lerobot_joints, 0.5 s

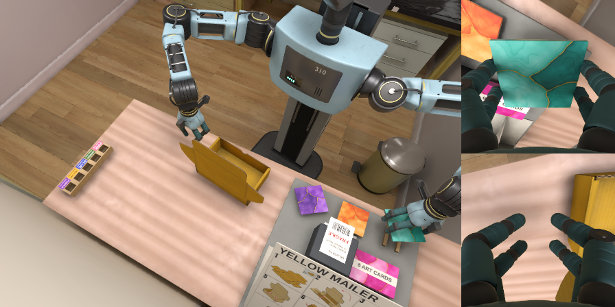R joints 101 57 -98 110 96 -90 -37, 447 -225 105, 0 0 -100, 0 100 0, 28, tips 19 -22 131, 19 22 131, -19 22 131, -19 -22 131. L joints 54 118 -57 122 101 -80 -45, 308 486 116, 4 4 -100, -60 80 0, 90, tips 19 53 132, 19 -53 132, -19 -53 132, -19 53 132. Torso joints 647. Base. Camera 776 195 911, -38 -29 -88, -61 79 0
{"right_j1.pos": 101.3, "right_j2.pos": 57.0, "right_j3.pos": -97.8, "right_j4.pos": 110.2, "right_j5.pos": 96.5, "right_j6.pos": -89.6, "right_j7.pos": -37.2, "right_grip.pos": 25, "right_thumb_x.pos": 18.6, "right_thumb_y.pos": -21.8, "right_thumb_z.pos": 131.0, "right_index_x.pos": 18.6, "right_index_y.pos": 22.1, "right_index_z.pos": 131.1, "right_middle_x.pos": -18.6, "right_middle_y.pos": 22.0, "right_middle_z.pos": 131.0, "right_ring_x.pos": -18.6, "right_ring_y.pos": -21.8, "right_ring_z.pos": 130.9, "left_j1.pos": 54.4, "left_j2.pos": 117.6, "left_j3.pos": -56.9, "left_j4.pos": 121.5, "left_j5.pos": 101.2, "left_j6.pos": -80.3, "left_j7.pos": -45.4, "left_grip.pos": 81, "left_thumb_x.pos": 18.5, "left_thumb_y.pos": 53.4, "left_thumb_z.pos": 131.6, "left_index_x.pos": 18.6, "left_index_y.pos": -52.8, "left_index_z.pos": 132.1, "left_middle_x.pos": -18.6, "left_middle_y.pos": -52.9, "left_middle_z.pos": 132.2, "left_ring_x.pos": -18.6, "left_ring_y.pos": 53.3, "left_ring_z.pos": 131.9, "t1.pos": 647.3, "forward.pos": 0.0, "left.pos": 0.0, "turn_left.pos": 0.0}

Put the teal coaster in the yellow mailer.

{"right_j1.pos": 101.3, "right_j2.pos": 57.0, "right_j3.pos": -97.8, "right_j4.pos": 110.2, "right_j5.pos": 96.5, "right_j6.pos": -89.6, "right_j7.pos": -37.2, "right_grip.pos": 25, "right_thumb_x.pos": 18.6, "right_thumb_y.pos": -21.8, "right_thumb_z.pos": 131.0, "right_index_x.pos": 18.6, "right_index_y.pos": 22.1, "right_index_z.pos": 131.1, "right_middle_x.pos": -18.6, "right_middle_y.pos": 22.3, "right_middle_z.pos": 131.0, "right_ring_x.pos": -18.6, "right_ring_y.pos": -22.4, "right_ring_z.pos": 130.9, "left_j1.pos": 51.6, "left_j2.pos": 98.4, "left_j3.pos": -40.3, "left_j4.pos": 130.5, "left_j5.pos": 98.8, "left_j6.pos": -94.2, "left_j7.pos": -30.0, "left_grip.pos": 68, "left_thumb_x.pos": 18.5, "left_thumb_y.pos": 46.1, "left_thumb_z.pos": 132.7, "left_index_x.pos": 18.6, "left_index_y.pos": -39.0, "left_index_z.pos": 133.1, "left_middle_x.pos": -18.6, "left_middle_y.pos": -39.1, "left_middle_z.pos": 133.2, "left_ring_x.pos": -18.6, "left_ring_y.pos": 40.0, "left_ring_z.pos": 133.8, "t1.pos": 647.3, "forward.pos": 0.0, "left.pos": -0.1, "turn_left.pos": 0.0}
